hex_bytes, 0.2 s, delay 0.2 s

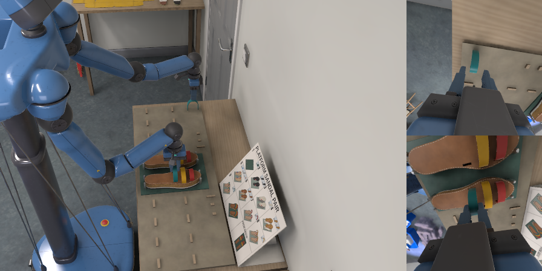R -73 1399 1204, 0 100 0, 99 0 14, 19. L -1 1412 1728, -1 100 -1, 12 -1 -99, 40. Base. Camera 1526, 3 70 71, 100 -4 0

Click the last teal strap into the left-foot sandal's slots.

800800800800800800FFE7F97FD7F98108017F5930800800800
